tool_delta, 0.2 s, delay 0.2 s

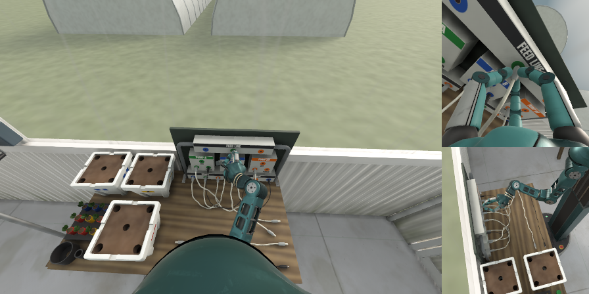R 61 594 478, 0 22 98, 94 -33 7, 13, tips 0 -15 153, 12 7 153, -14 8 153. Base. Camera 1694, 0 74 67, 100 0 0

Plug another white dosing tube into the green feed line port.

R500500501500500500520t500534478i465480467m539477466 B500500500
